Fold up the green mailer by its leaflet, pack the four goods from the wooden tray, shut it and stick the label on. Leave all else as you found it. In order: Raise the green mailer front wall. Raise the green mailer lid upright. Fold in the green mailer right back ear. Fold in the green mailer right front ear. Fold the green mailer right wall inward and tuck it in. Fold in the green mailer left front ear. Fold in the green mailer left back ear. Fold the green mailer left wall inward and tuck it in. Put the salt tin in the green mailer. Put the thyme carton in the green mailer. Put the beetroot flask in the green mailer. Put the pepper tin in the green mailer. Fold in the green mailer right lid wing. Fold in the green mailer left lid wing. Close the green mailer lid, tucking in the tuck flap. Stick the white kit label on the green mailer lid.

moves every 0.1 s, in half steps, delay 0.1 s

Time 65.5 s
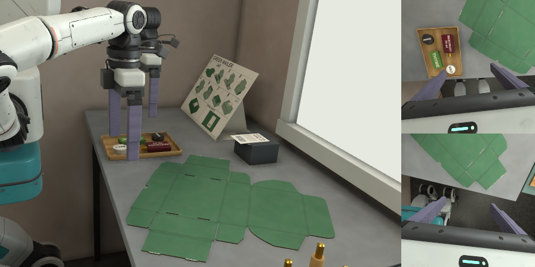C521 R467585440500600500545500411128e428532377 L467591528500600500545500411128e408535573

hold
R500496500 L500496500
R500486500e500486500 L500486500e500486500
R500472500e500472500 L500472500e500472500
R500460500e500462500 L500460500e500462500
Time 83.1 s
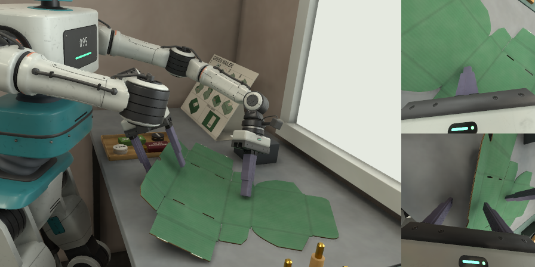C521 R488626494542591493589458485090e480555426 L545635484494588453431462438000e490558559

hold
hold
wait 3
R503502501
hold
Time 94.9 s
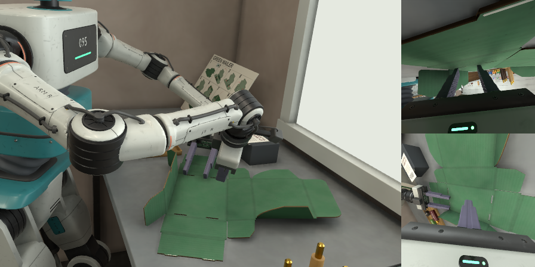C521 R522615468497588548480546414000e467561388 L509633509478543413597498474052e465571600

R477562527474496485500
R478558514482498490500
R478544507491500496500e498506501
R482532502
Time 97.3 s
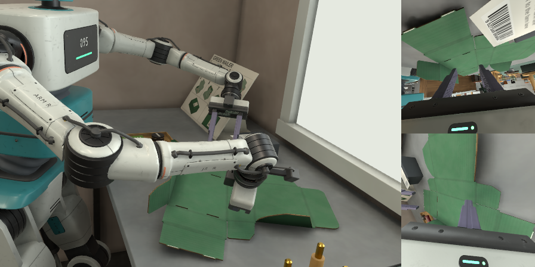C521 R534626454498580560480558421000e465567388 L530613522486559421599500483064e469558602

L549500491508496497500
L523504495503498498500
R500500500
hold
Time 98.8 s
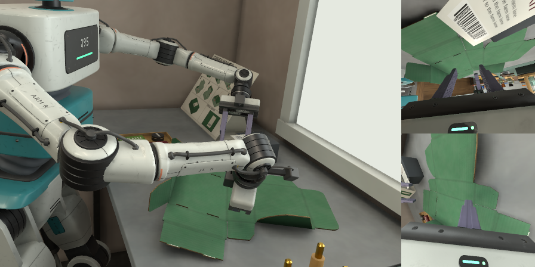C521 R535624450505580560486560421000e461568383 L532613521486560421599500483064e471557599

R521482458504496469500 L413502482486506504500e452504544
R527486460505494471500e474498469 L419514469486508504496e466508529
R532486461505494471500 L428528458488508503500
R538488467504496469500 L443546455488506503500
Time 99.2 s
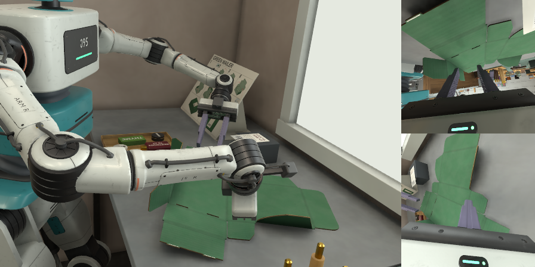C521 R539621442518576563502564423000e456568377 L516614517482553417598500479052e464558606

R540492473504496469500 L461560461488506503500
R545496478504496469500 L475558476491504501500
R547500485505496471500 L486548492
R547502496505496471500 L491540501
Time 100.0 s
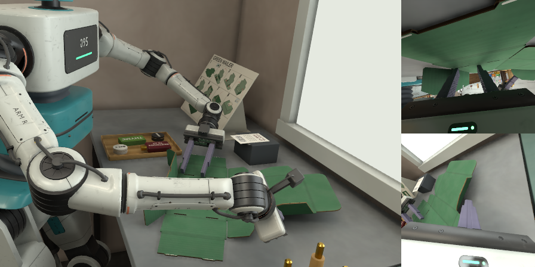C521 R558621438544557569536560428000e454576380 L507633510479546414597500476052e463570603

R524514523502498477500 L496536505
R514512515
R508506505501500497500 L494538506e505500497
hold
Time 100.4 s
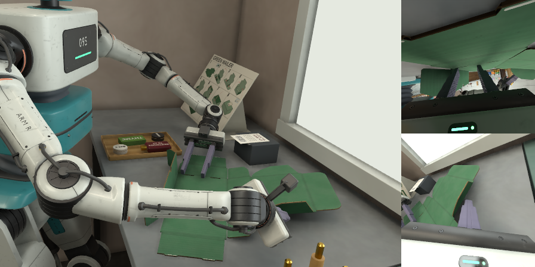C521 R562623441550550571545555430000e455581385 L507633509478543412597499476052e463571601

hold
L494538509
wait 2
R506502501
hold
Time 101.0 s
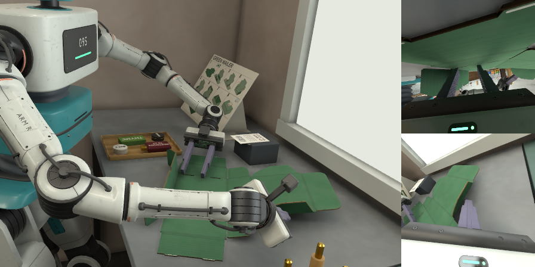C521 R562623441550550571545555430000e455581385 L507633509478543412597499476052e464571601

hold
hold
R512516516
R522528531
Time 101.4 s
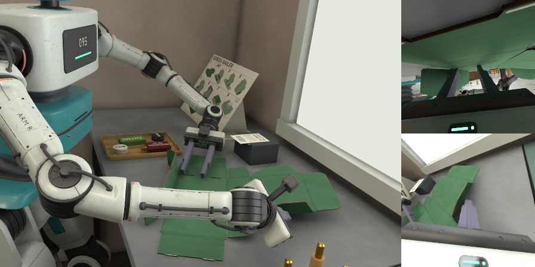C521 R563623441550550571545555430000e455581385 L507633509478543412597499476052e464571601

R529534538
R530532536
R523526533
R519520526
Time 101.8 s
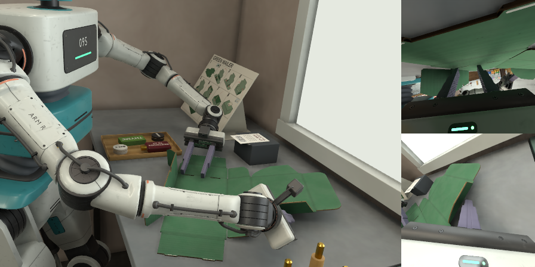C521 R568630450550550571545556430000e462582397 L507633509478543412597499476052e464571601

R516516521
R512510519
R509498518501500502500
R506488520502498506500
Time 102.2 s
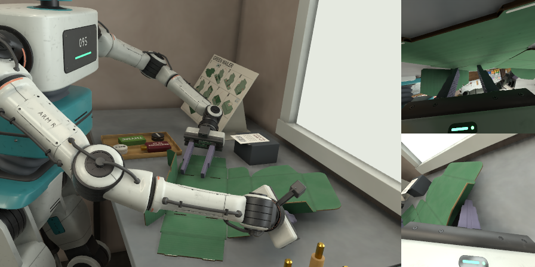C521 R571632454550550571545555430000e464582401 L507633509478543412597499476052e464571601

R501480523504496514500
R492476521507496522500
R480466517508496531500
R466460514507496541500e517460489
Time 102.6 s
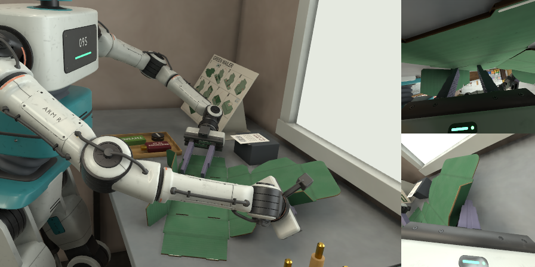C521 R570627458542552574539563433000e469576403 L507633509478543412597499476052e464571601

R454458510505498549500e516456485
R446462508502500556500
R438472511497500559500
R431484515492500559500
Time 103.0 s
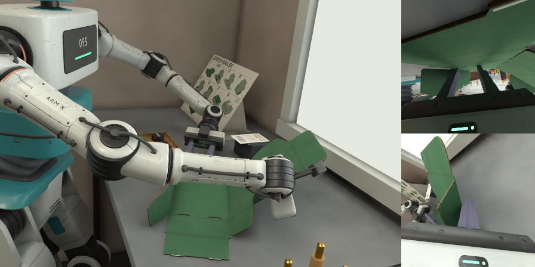C521 R559618459521561576513575436000e472567401 L507633509478543412597499476052e464571601

R425496519489500554500
R423500520486498549500
R426490521480496543500
R429478523474494533500
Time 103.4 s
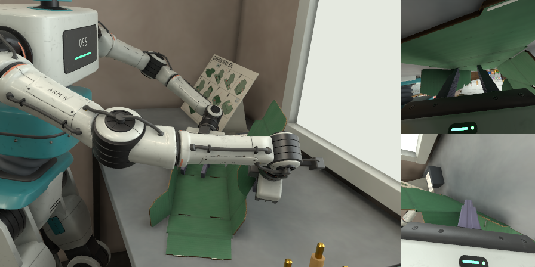C521 R546616461498570572487571431000e473564401 L507633509478543412597499476052e464571601

R434480530474492514500e497478476
R437490528477494501500
R458498519486496497500
R485502510
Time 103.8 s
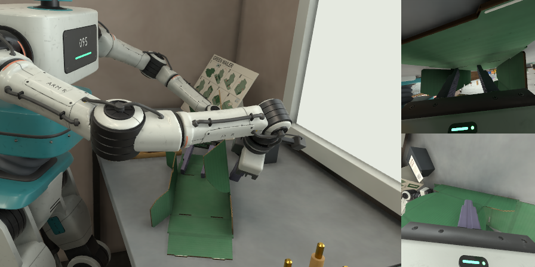C521 R530612467487582556482553417000e472560396 L507633509478543412597499476052e463571601

hold
hold
R486518523488492489500
R469534541476484477500
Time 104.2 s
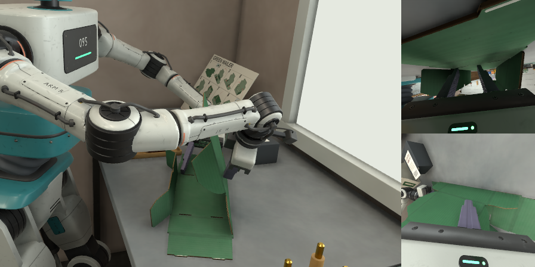C521 R529612468487583554483552416000e472560396 L507633509478543412597499476052e463571601

R468552544472488475500
R475562532474494478500
R476562518480498487500
R476552508489500493500
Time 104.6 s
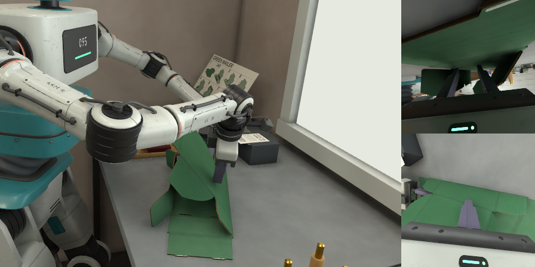C521 R523621475498593537498537407000e472561396 L507633509478543412597499476052e464571601

R479548504e494514494
R481550503e494514494
Re496518500
R488540503
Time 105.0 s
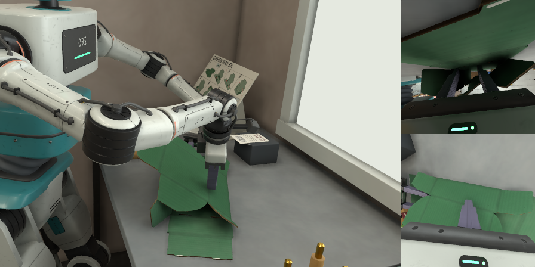C521 R520625476503594533499533406000e471561395 L507633509478543412597499476052e464571601

hold
hold
hold
R496528500
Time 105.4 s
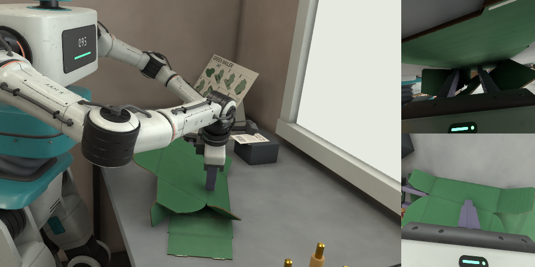C521 R519626476502594533499533406000e471562395 L506633509478543412597500476052e464571601

R513508487509500506500
R531488471517500508500
R548478453525502510500
R553472450528502515500
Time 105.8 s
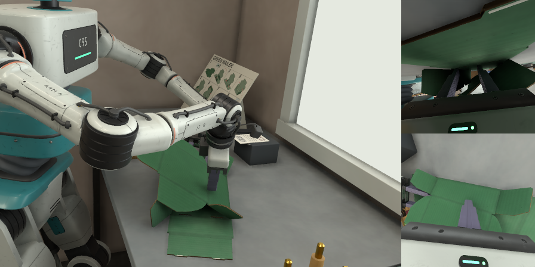C521 R521625474499592539498539408000e470563393 L507633509478542412597500476052e463571601

R554468454526502515500 L495534508
R558466461521502511500 L495526508511502498505
R563474461513502506500 L495506508
R560482457506500501510 L499478513509498499500
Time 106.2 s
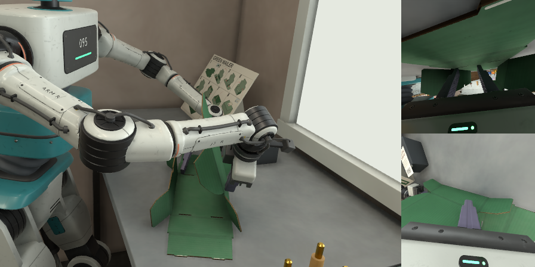C521 R532618463491582556492555417000e470563394 L507633509478544413597500475052e464571602

R546474445496494490500 L511448536511492498500
R526458429491488478517 L527430561512488497507
R504438420485480465500e473460423 L544432569515484498500
R486426421482476457523 L562440560513484499500
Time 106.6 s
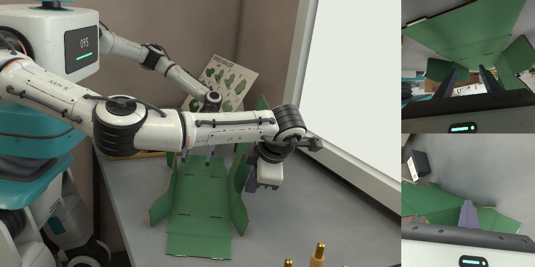C521 R542610449496584554503554416004e471555391 L510622519484551416598500482064e458560610

R468414435481474455500 L581454546513484499500
R457408451482474457507 L595470530513484499500e540478477
R445406473482474457500 L593484512513486499500
R435412491481474458504 L581494501511488498500
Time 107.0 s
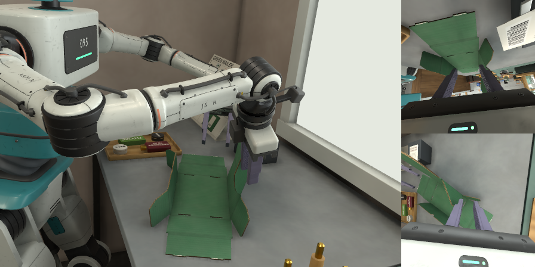C521 R535590436516589542535535413030e457547372 L529613528495560420600500494064e465555606

R424432515481474458500 L547502496
R420458534483476461500 L518502498
R438484537489482471500
R462502529494488483500
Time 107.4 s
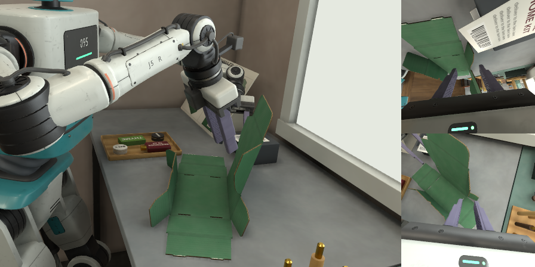C521 R519577440537586534557508418034e447544363 L537613527498563422600500498064e469555603

R484508515
R494506506500498500500
R499502503
hold
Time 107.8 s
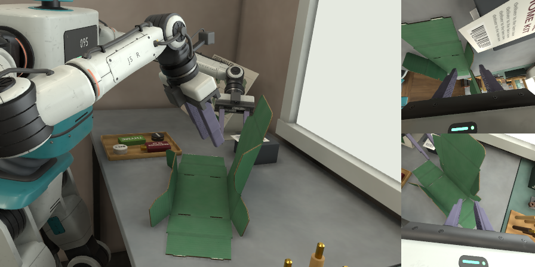C521 R516578443540585534560503420034e446545363 L537613527499563422600500498064e468555603

hold
hold
hold
R498500501
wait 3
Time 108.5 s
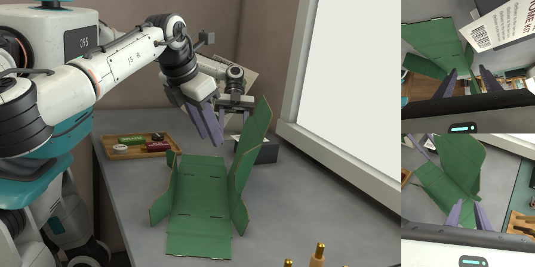C521 R515578443540585534560504420034e446545363 L537613527499563422600500498064e468555603

L499524468
L497546438500500500493
L493550433
L496540446500500500484
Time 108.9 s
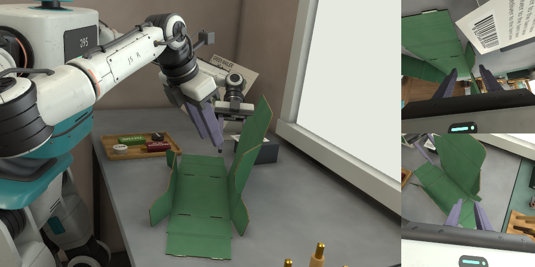C521 R515578443540585534560504420034e446545363 L536620517498563422600500498058e471559599

L497536454
L498532459
L498520475
hold
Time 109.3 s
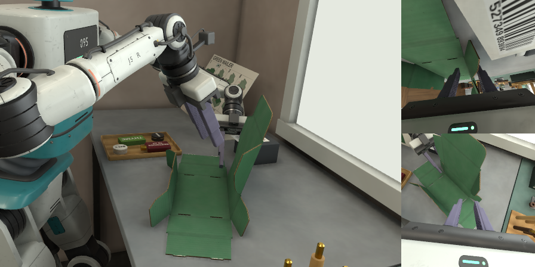C521 R515578443540585534560504420034e446545363 L536627509498563422600500497048e473563595

L500500500
L500500500500500500460
L500500500500500500460
L500500500500500500460
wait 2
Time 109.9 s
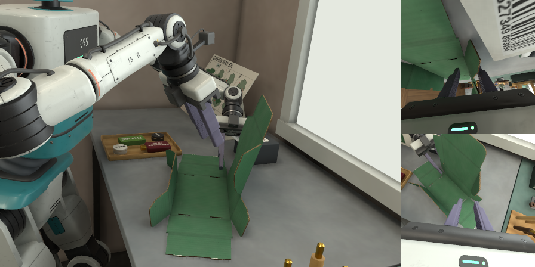C521 R515578443540585534560504420034e446545363 L536627509498563422600500498048e473563595

L500500500500500500471
hold
hold
hold
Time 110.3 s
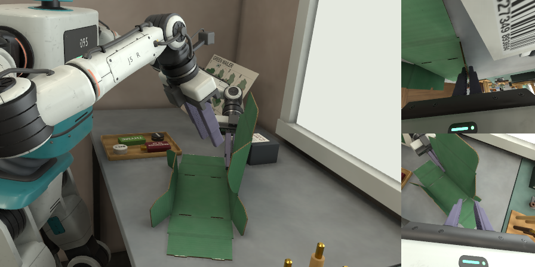C521 R515578443540585534560504420034e446545363 L536626509498563422600500497007e473563595

hold
hold
hold
R499502498 L499502498
R493506488499496498500 L493502485500504500500
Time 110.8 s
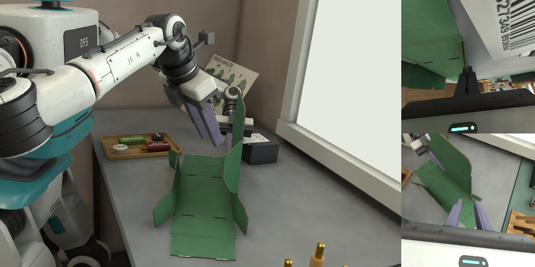C521 R515578443540585534560504420034e446545363 L536626509498563422600500498002e473563595

R486512478500492496500 L485504469500508500500e513494487
R483516473501492494500 L478504457500510500500e515496483
R482516471501492494500 L477506460500510500500e513504483
R483516473498492494500 L486510474500508500500e508508486
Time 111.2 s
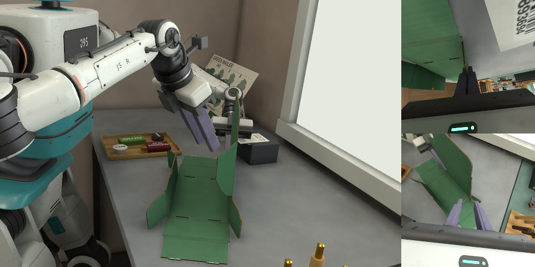C521 R513581439541584536563502423034e440546359 L533626504495563422600500493003e475562593

R485516476500492496500 L494516490
R490510485 L495518496
hold
hold
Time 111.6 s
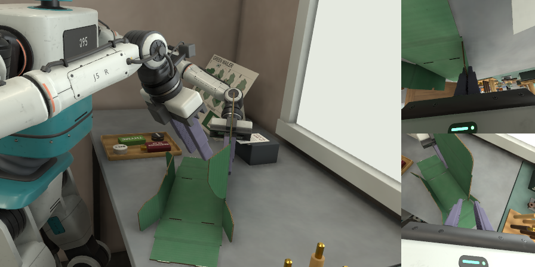C521 R509583434542583538567500426034e432547356 L532626501493563422600499490002e476563591

hold
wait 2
R504500500
hold
hold
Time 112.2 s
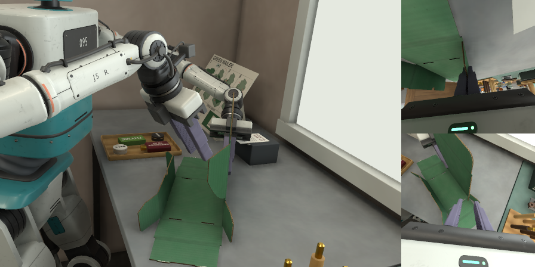C521 R509583434542583538567500426034e432547356 L532626501493563422600499490002e476563592

hold
R511520510501502497500
R520538520500504496500
R522546524498504497500
R523544521
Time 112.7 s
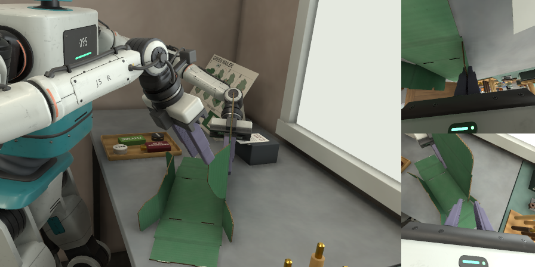C521 R512588437544582537566498425034e435550357 L532626501493563422600499490002e476563592

R523544518500502500500e522512512
R524540516502502499466
R516524511
R507508503500500500500
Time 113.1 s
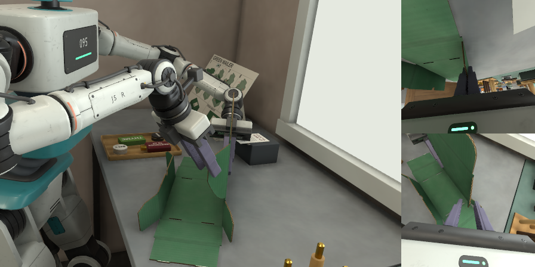C521 R516597441545582536565498424034e439552359 L532626501493563422600499490002e476563592

hold
hold
hold
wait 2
R502502499500498500500
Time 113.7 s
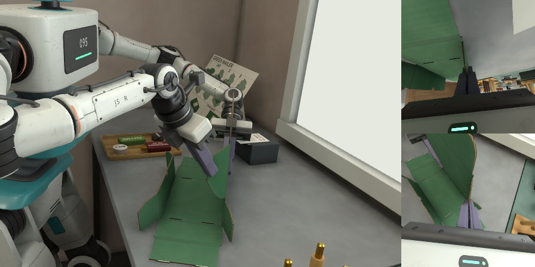C521 R517597441545582536565498424002e439552359 L532626501493563422600499490002e476563592

R502502496501490497500
R503502493498478494500
R506502491495464489500
R507504489495456484500
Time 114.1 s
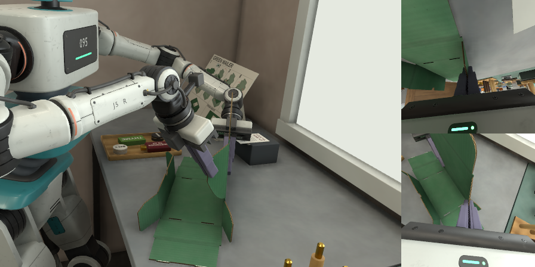C521 R517597440544581539571496430002e438552359 L532626501493563422600499490002e476563592

R508504490494452483500
R511502491491450482500
R512500493489450483500
R513500494488450481500
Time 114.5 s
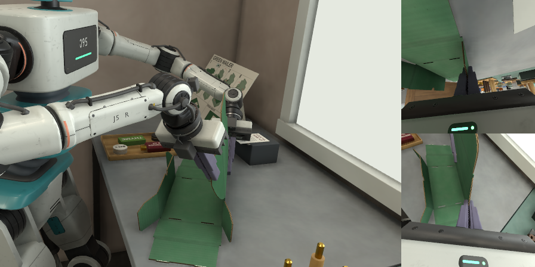C521 R518598438536579550590484459002e436553358 L532626501493563422600499490002e476563592

R515500498488450484500
R518498498486450490500
R523496502485450495500e556490533
R525496503486450497500
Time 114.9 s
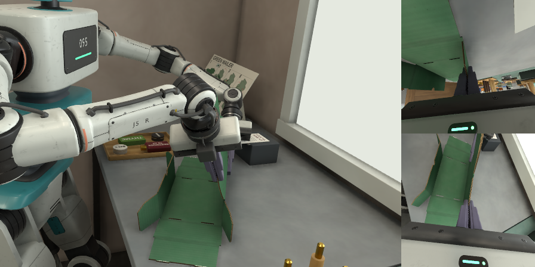C521 R521597437524581554597474496002e442554361 L532626501493563422600498490002e476563592

R527496505486450497500
R526496507485450498500
R525496510485450498500
R524498511486452497500 L498518497502500503500
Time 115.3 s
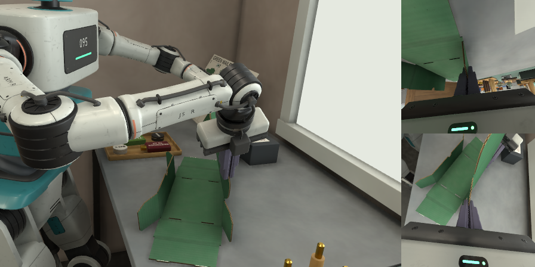C521 R525596438503586550590476536002e457551372 L532626501493562422599498490002e476563592

R517500508491466496500
R510500505494482499500
R506502501
hold
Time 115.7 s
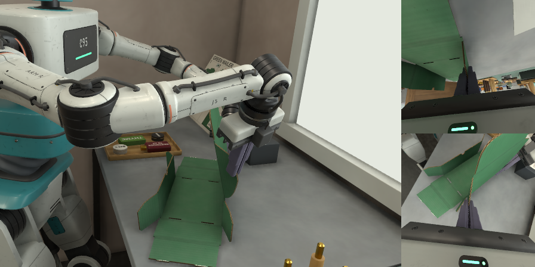C521 R528595440490590543577481560002e467548384 L532626501493562422599499490002e476563592

R502504499502506499500
R501504497504514500500
R494506494508530502500
R490506492510544505500e454510446
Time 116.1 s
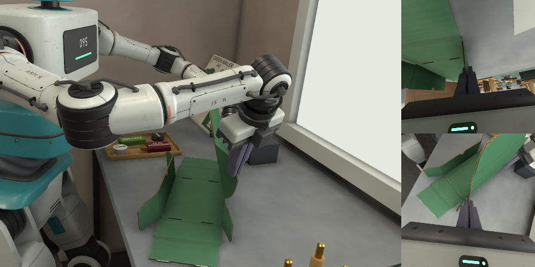C521 R528595439493589545582480554002e464550379 L532626501493562422600499490002e476563592

R489508493511550507500
R489508493513550509500
R494506494509548514500
R498504497507546519522
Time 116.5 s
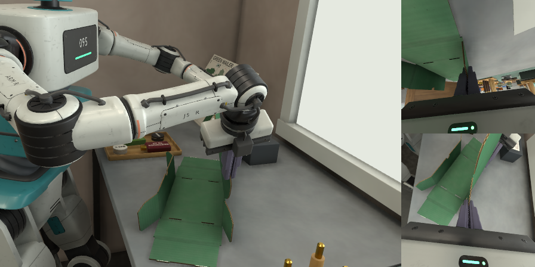C521 R525596437505585553595480522002e455552370 L532626501493562422600499490002e476563591

R501504497506538520500
R502504499505530516500
R502502499502516511500
R502502496
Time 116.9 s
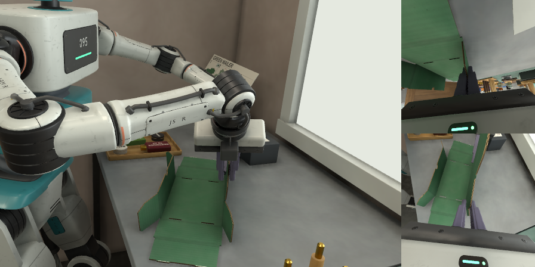C521 R525597437510583555599494491024e451553367 L532626501493562422600499490002e476563591

R501498487500500500500
R500492474
R497484454
R497480443
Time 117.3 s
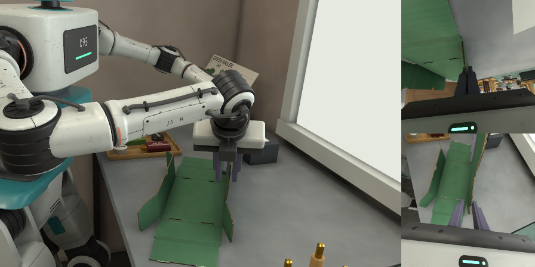C521 R524595433510583555599494491024e449552366 L532626501493563422600499490002e476563591

R497482450
R499488465
R500496481
R501500494
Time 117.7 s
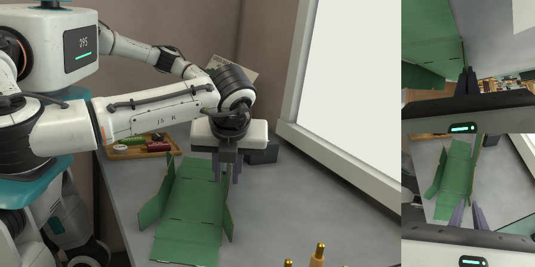C521 R523592423510583555599494491024e447551364 L532626501493563422600499490002e476563591

hold
hold
hold
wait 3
R518526498503524519496e510500508
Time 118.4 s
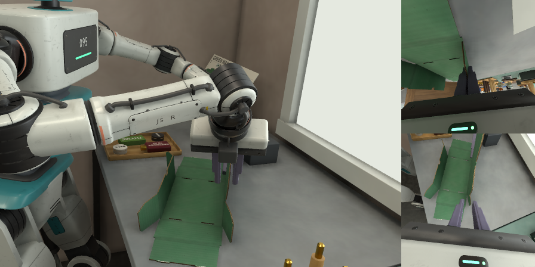C521 R523592423510583555599494491024e447551364 L532626501493563422600499490002e476563591

R534548498508548540492e524506520
R541556505511558547500
R538556512510558546488
R535556518510558546500
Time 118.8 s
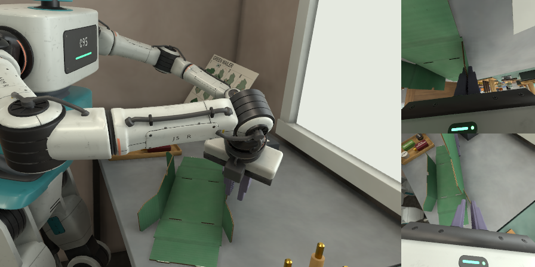C521 R530601424506581558588523459012e452552368 L532626501493563422600499490002e476563591

R532554525510558546497
R528556530509556544500
R523556533509556544492
R517554534510558546500e514520522
